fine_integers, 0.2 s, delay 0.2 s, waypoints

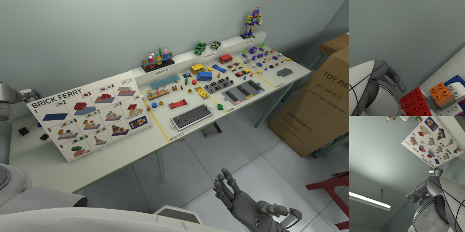R 228 -133 334, 13 28 95, 43 85 -31, 104, tips 9 -10 133, 25 112 135, 7 113 135, -11 113 131. L 505 791 92, -1 0 -100, -84 -54 0, 37, tips 13 -13 126, 17 -86 128, 7 -47 72, -11 -44 63. Base. Camera 125 17 699, 59 11 -80, 19 -98 0
22761,-13286,33413,-3128,571,-4677,10370,875,-1003,13305,2489,11229,13490,652,11271,13533,-1137,11313,13133,50528,79112,9233,-27581,15003,109,3713,1320,-1327,12616,1652,-8631,12804,717,-4689,7196,-1080,-4414,6346,0,0,0

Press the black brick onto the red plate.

22785,-13230,33335,-3105,590,-4673,10370,877,-993,13308,2491,11222,13493,655,11266,13535,-1140,11305,13136,50464,79089,9933,-27597,14999,116,3914,1312,-1159,12808,1703,-8829,13006,717,-4691,7847,-1080,-4331,6939,7,14,-3
